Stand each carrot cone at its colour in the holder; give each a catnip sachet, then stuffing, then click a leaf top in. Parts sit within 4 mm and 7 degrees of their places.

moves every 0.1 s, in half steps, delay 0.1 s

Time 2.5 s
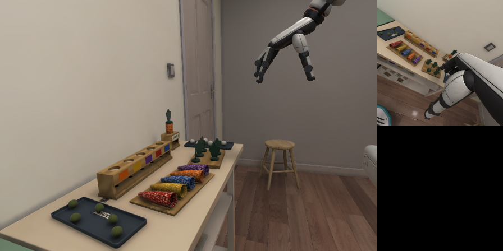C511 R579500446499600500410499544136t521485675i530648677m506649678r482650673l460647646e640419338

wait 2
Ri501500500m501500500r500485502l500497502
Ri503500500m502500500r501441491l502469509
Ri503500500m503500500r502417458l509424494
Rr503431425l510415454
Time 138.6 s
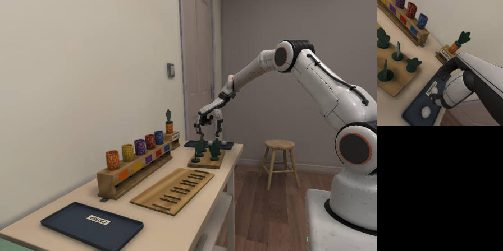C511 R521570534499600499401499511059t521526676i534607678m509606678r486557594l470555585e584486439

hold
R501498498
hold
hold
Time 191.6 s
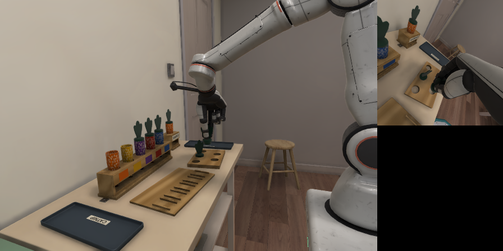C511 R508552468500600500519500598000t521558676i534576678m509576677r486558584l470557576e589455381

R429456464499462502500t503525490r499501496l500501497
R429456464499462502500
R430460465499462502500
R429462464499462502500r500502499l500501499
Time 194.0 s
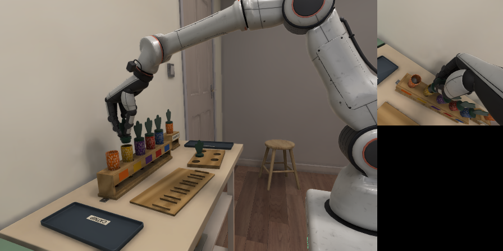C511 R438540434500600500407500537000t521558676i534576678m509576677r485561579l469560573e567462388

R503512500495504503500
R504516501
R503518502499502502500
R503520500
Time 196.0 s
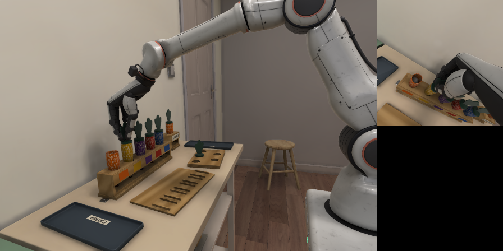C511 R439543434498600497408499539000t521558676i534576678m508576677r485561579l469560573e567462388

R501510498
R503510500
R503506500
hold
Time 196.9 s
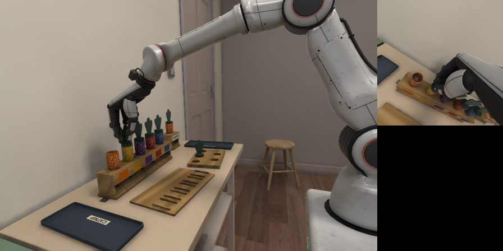C511 R439545434498600497408499539000t521556677i534577678m508577678r485561579l469560573e567462388

R501498498t500499499i500502500m500503500
R501496498t500498499i500503500m500503500
R503492500t500491500i500509500m500510501r500498505l501497503
R505486504t500487500i500512500m500513500l500498504
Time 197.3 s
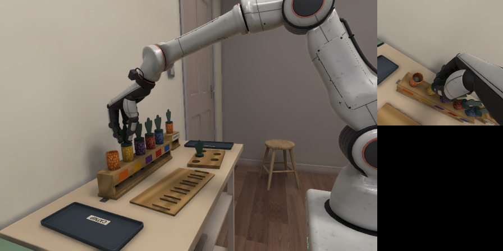C511 R439545434498600497408499539008t521552676i534582678m508582678r485560581l469559573e567462388

R511468521500502500500i500510500m501510500r500497509l501497508
R519452540500504500500t501494500r500499506l501500505
R527436559500506500500r500500505l501500503
R534430567500508500500r500500503l501500502
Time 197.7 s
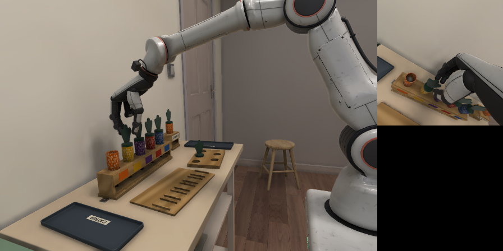C511 R442536442498600497409499541028t521542676i534591678m509592678r486558589l469557580e569461389

R541432573500508500500r500500503l500500502
R550440578501510498500r500500503l500500502
R562462577501514498500r500499502l500500502
R573484575501516498500r500499502
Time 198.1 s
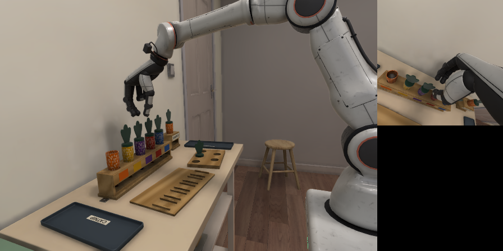C511 R452524458498600498412499548029t521541676i534591678m509592678r486558593l469556583e573460392

R583514566501518498500l501499501
R585534557501518498500l501499501
R584548546501518498500
R582556542502518497500
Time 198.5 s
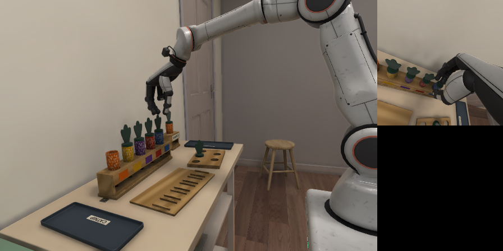C511 R470530471498600498420499559029t521541676i534592678m509592678r486557594l470555584e581458391

R584560539502518497500
R583560537501518498500
R583560537501518498500
R580560538502518497500
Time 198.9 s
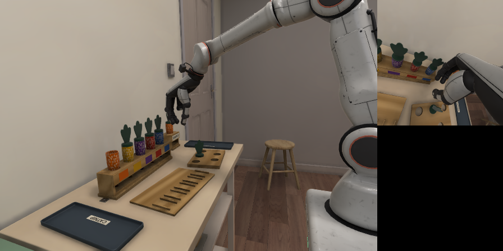C511 R488543480498600499429499570029t521541676i534592678m509592678r486557594l470555584e587456389

R574554535502516497500
R565548531501514498500
R548536523501510498500
R532522515501506498500
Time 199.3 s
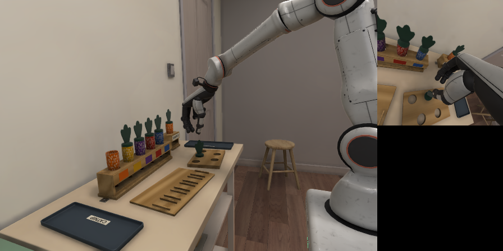C511 R501554487498600499436499577029t521541676i534592678m509592678r486557594l470555584e589456389

R518510506
R507502501501502498500
hold
hold
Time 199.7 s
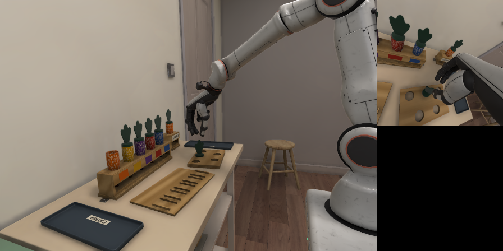C511 R504555488499600500438499578029t521541676i534591678m509592678r486557594l470555584e589456389

R501528498t500502500i500497500m500498500
R501558498t500504500i500495500m500495500
R501576498500500497500i500495500
R501572498t500504500i500495500m500495500
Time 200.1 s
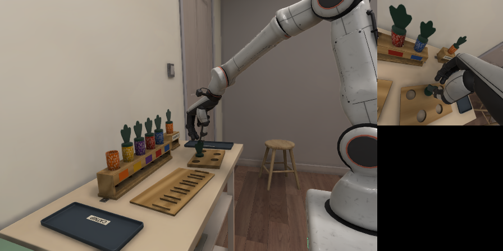C511 R504565488500600500438500578021t522545676i534587678m509588678r486557594l470555584e587457392

R501562498t500503500i500495500m500495500
R501544498t500503500i500495500m500495500
R501526498t500503500i500494500m500495500
R501512498t499504500i500494500m500495500
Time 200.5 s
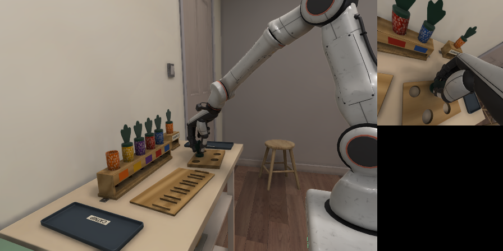C511 R504576488500600500438501578011t522548676i534581678m509582678r486557594l470555584e584458396

R501504498i500494500m500495500
Rt500504500i500494500m500495500
Rt500499500m500495500
Rt500505499i499497499m500498499r500500499
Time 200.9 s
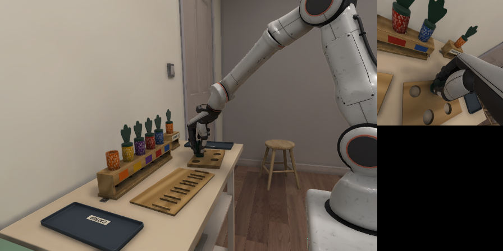C511 R504576488500600500438500578003t521550677i534574679m509577678r486557594l470555584e584458396

R501496498t501515495i498494497m499495497r500501496l501501497
R502488497t502525491i497490495m499491494r500500496l501501496
R501470498t503525491i497488495m499490495r500500496
R501450498t502517494i498490496m500492497r500500496l501501496
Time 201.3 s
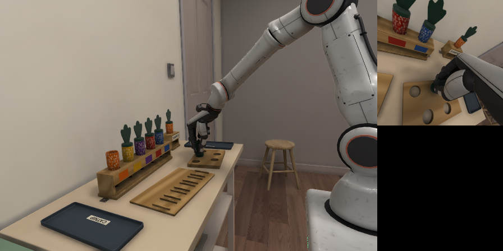C511 R504574488500600500438500578000t521555675i533573678m509575676r486557590l470556581e585458395

R497428495500498500500t502515495i498491496m500493497r500500496
R490412484500494500500r500501496l501501497
R477410464500492500500t502518494i497490496m499492496r500501496l500501497
R464414446500490500500t502521492i497488495m499491495r500501496l500501497
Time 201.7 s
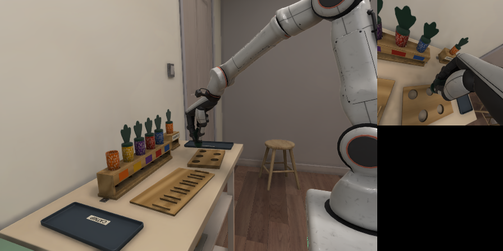C511 R501557484500600500435500576000t521555676i533573677m509574677r486558585l470558577e589456388

R454422436500488500500t503523491i497487494m498490494r500501496l500501497
R451430433497488500500m499490495r499501497l500501497
R446434429497488500500t503524491i497487495r499501497
R443438430498488499500r499502498
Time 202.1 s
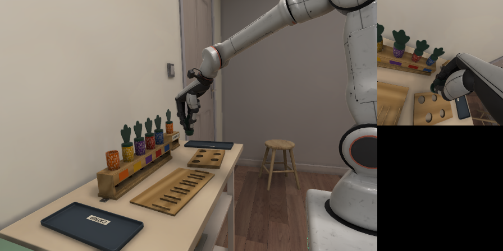C511 R490541470500600501429499570000t521555676i534572677m509574677r486559581l469559573e592454382

R440442427498486499500
R436446426499486502500
R431452425499486502500
R429460426497486500500
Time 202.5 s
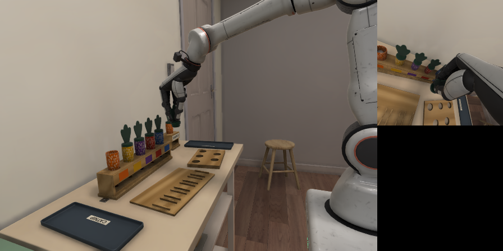C511 R476529454500600501422500563000t521555676i534572678m510574677r485560580l469559573e591454380

R427468427497486500500
R422474428499484502500
R419482428499484502500
R418490430498486503500
